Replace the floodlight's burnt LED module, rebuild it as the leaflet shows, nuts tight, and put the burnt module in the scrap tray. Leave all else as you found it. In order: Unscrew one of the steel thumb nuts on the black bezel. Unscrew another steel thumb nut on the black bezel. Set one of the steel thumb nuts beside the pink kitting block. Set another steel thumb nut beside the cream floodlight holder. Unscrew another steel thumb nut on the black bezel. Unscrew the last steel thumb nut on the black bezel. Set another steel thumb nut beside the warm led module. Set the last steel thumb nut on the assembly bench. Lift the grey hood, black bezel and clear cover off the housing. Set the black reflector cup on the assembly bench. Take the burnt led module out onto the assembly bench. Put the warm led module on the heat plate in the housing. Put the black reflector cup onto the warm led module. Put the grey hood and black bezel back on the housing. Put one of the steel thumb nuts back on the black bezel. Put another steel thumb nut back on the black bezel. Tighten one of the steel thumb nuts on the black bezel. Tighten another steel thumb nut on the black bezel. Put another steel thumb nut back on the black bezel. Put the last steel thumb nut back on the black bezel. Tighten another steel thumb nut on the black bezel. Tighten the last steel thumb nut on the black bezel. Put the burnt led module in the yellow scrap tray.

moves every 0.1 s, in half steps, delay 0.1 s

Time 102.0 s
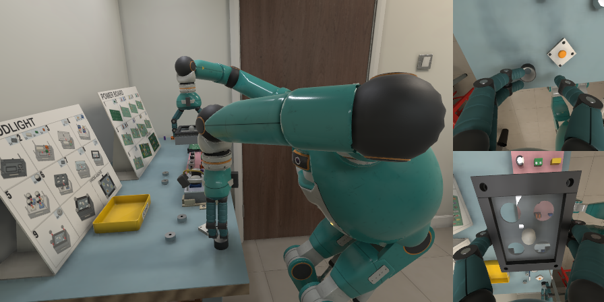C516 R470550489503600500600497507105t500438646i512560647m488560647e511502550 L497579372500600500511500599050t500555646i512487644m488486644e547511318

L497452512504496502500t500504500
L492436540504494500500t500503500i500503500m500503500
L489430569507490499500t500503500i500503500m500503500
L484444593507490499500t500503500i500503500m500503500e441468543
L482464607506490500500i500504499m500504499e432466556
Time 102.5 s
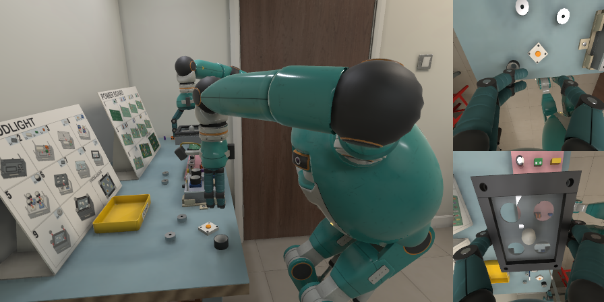C516 R470550489503600500600497507105t500438646i512560647m488560647e511502550 L495563386500600505504495600051t500560646i512492643m488491644e539506323

L481480615508490501500t500502500i500504499m500504499e429472564
L481492615509490499500i500504499m500504499
L481498615509492499500i500504499m500504499
L483502605509492499500i500504499m500504499
L487508579506494500500i500504499m500504499
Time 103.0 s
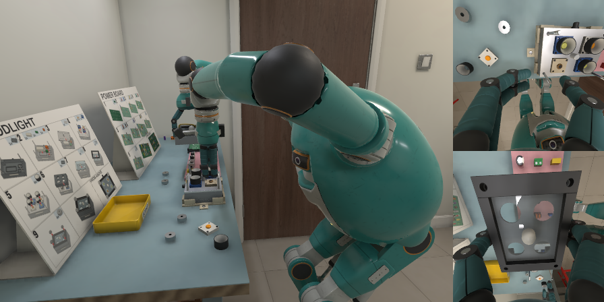C516 R470550489503600500600497507105t500438646i512560647m488560647e511502550 L489561417499599512495488599047t500561646i512497642m488496642e520501342

L491512548504496500500i500504499m500504499e477494534
L495510522i500503499m500504499e491494516
L500504506502498501500m500503499e499498502
Le499506497
hold
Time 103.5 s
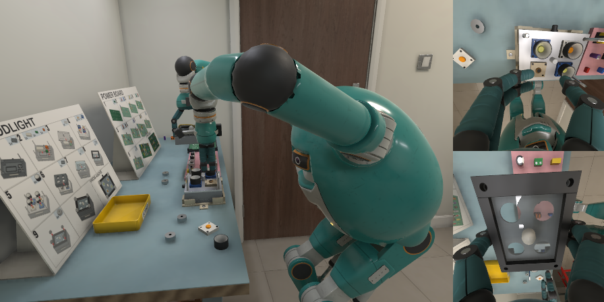C516 R470550489503600500600497507105t500438646i512560647m488560647e511502550 L488563424499599514493486599043t500561646i512501641m488501641e517501347

hold
L500518500500502500500
L500538500500504500500
L502552501500504500500
L502554501
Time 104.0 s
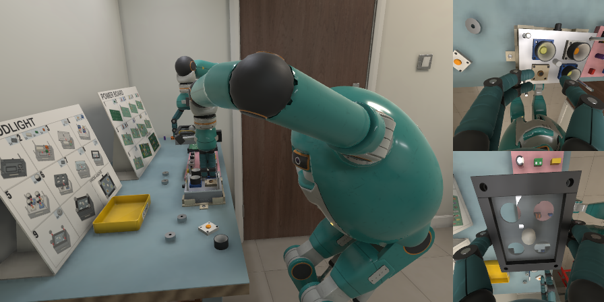C516 R470550489503600500600497507105t500438646i512560647m488560647e511502550 L488569424500599514495486599043t500561646i512501641m488501641e515504347

L500544500
L501528498e497506501
L500514500
Li500499500m500499500
L500504500i500497501m500497501
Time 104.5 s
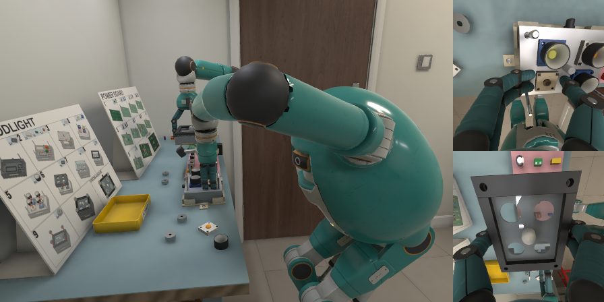C516 R470550489503600500600497507105t500438646i512560647m488560647e511502550 L488576424499599514495486599042t500561646i512503639m488502639e514506347

Li500495502m500496502
Lt500493500i500500498m500501498
Li500503497m500504497
Lt500493500i500506496m500506496
Lt500493500i500506496m500506496
Lt500492500i500504497m500503497
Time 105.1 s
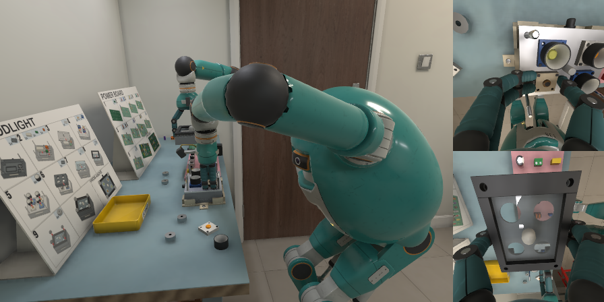C516 R470550489503600500600497507105t500438646i512560647m488560647e511502550 L488576424499599514495486599032t500556645i512506636m488506636e514506347

Lt500491499i500503497
Lt500490500m500502498
Lt500489501i500503497m500502498
Lt500491502i500504497m500503497
Lt500492502i500505496m500504497
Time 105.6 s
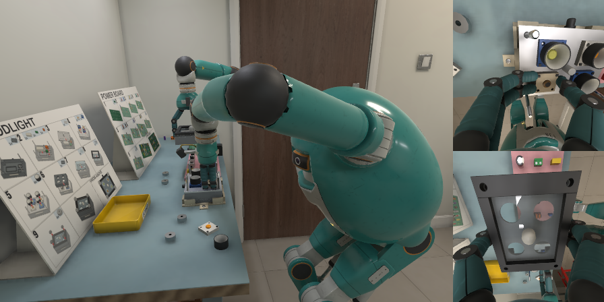C516 R470550489503600500600497507105t500438646i512560647m488560647e511502550 L488576424499599514495486599031t500554645i512506635m488506635e514506347

Li500506496m500505496
hold
hold
L502496501
L500492500
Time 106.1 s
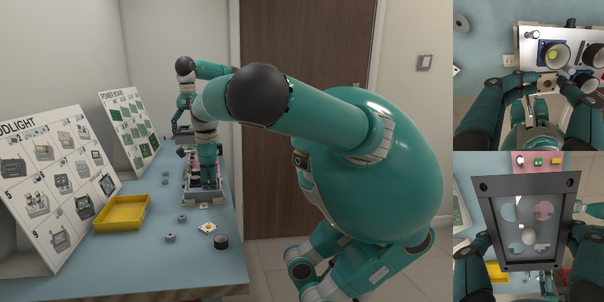C516 R470550489503600500600497507105t500438646i512560647m488560647e511502550 L488576424499599514495486599031t500555646i512507634m488507634e514506347

L500488500
L500484500
Rt500515501i500489501m500486502 L500480500
L500478500
L500486500
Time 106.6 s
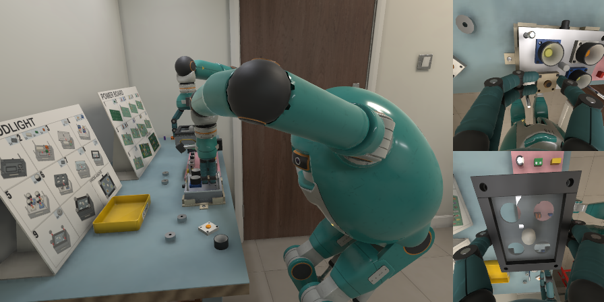C516 R470550489503600500600497507105t500438646i512560647m488560647e511502550 L488572424500599514495486599031t500555646i512507634m488507634e515505347

hold
hold
L500496496
L500492489500496500500
L499490471500488500500
L497492454498480499500
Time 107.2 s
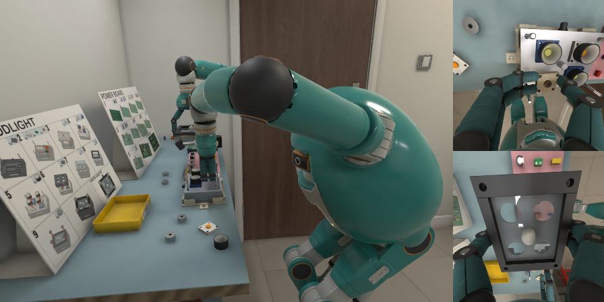C516 R470550489503600500600497507105t500438646i512560647m488560647e511502550 L488570422499599514493486599031t500555646i512507634m488507634e517504344

L493494432498472499500
L492498419498466499500e548498446
L493500406498462499500e556500443
L493500402498460499500e560504444
L491500401498458499500
